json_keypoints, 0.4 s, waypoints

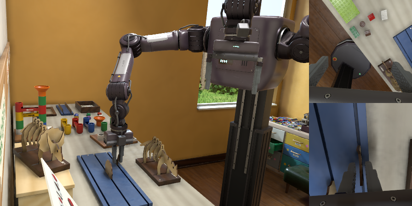R 438 -305 37, 0 0 -100, -94 33 0, 16. L 442 158 413, 0 0 -100, 50 -87 -1, 110. Camera 1110 506 512, -71 -67 -21, -69 72 7
{"right": {"points": [438.4, -304.6, 157.3, 455.3, -310.4, 37.3, 421.3, -298.6, 37.3]}, "left": {"points": [442.5, 157.5, 533.3, 474.2, 101.5, 413.0, 409.6, 214.3, 413.7]}}

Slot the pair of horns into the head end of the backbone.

{"right": {"points": [438.3, -304.5, 160.4, 447.7, -307.7, 40.4, 428.8, -301.2, 40.4]}, "left": {"points": [442.6, 157.4, 533.3, 474.3, 101.3, 413.0, 409.8, 214.2, 413.6]}}
